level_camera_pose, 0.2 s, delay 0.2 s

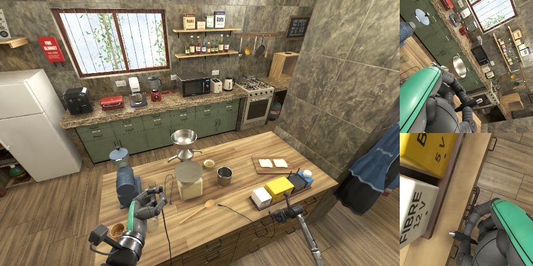R 476 1118 591, -76 64 16, 65 71 26, 1, tips 18 35 106, 21 55 108, 7 46 62, -10 43 56, -22 42 51. L -109 437 305, 70 -4 71, 67 -29 -68, 1, tips 18 -35 106, 19 -56 108, 6 -46 63, -10 -44 56, -23 -42 51. Base. Camera 1155, 0 58 81, 100 0 0
R619779398424564516565571526001t500500500i500500500m500500500r500500500l500500500 L473609326570496571567471432001t500500500i500500500m500500500r500500500l500500500 B500500500

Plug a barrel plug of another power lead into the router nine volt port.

R619779398424564516565571526000t501508496i500491494r500500499l501500500 L473609326570496571567471432000t501492496i502509495
